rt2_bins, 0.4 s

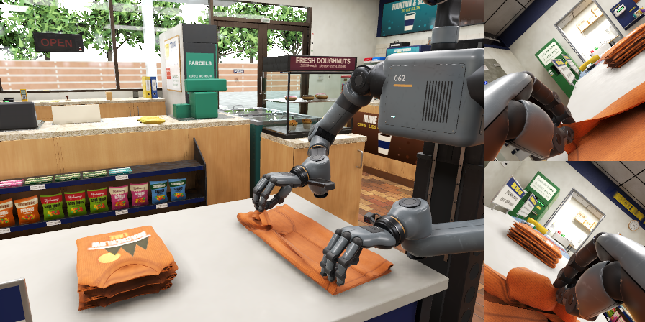R 530 -170 862, 62 -3 -78, 78 -5 62, 0, tips 16 45 121, 24 56 125, 6 57 124, -13 51 121. L 570 137 837, 62 -3 -79, -78 4 -62, 0, tips 17 -44 121, 24 -58 125, 6 -56 124, -13 -51 121. Base. Camera 1032 564 1221, -49 -84 -24, -86 51 0

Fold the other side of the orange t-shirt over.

0 104 129 119 126 121 128 255 128 128 128 128 128 128 128 128 128 128 128 128 115 128 125 127 120 128 255 128 128 128 128 128 128 128 128 128 128 128 128 128 128 128
